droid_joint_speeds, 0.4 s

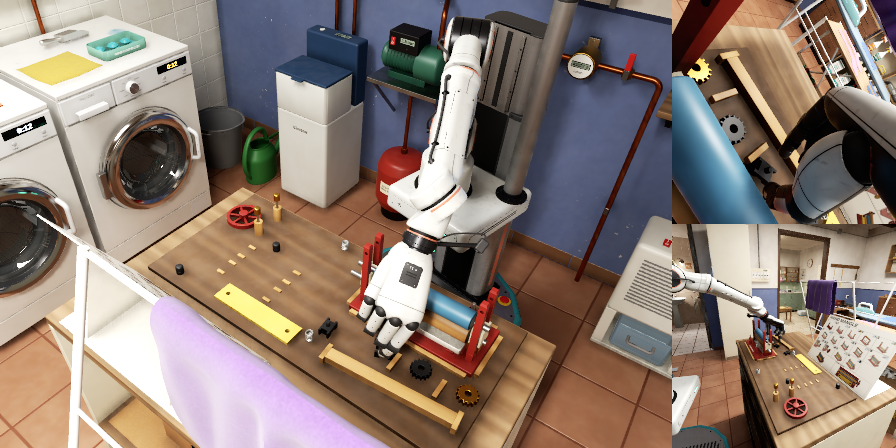R joints -34 21 95 -34 34 4, 649 349 63, 15 -22 -97, 82 57 0, 22, tips 21 37 176, 21 97 178, 9 62 105, -14 57 94, -31 55 85. Torso joints 385. Base. Camera 1182 786 909, -51 -57 -64, -76 65 2

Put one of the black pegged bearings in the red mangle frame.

[0.00, 0.06, 0.09, -0.09, -0.17, 0.20, 0.87, 0.000, 0.004, 0.000, 0.002, -0.007, -0.001, 0.000, 0.000, 0.000, -0.002, 0.001, 0.002, 0.000, 0.000, 0.000, 0.000, 0.000, 0.000, 0.000]
